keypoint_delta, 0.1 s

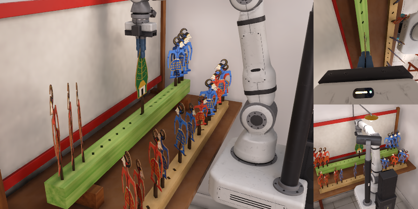R -58 286 1204, 1 100 -1, 91 -1 -41, 1. Base. Camera 1468, 0 38 93, 100 0 0

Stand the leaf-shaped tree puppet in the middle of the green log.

R499500502504500498496500501
